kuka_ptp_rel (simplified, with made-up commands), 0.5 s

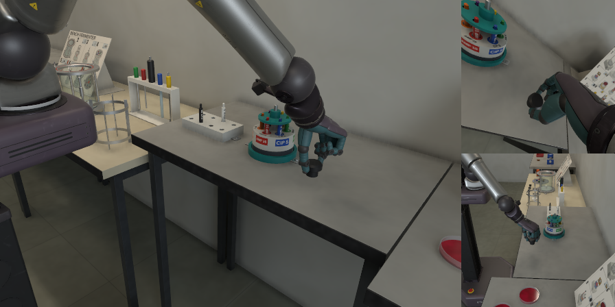R joints 82 53 32 92 22 16 -75, 428 -432 79, 4 -1 -100, 98 -21 4, 20, tips 15 22 124, 15 70 125, 7 44 71, -10 41 63, -21 40 57. Torso joints 753. Base. Camera -222 -680 422, 73 53 -43, 59 -80 2

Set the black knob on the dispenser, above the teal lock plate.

PTP_REL {A1 -14.22, A2 -14.08, A3 -6.15, A4 4.68, A5 3.51, A6 1.59, A7 12.73}
GRIP(5.4)
SET_thumb({thumb_x -0.2, thumb_y 1.5, thumb_z -0.2})
SET_middle({middle_x 0.1, middle_y 0.1, middle_z -5.7})
SET_ring({ring_x 0.2, ring_y 1.0, ring_z -4.1})
SET_little({little_x -0.2, little_y 0.1, little_z -2.7})
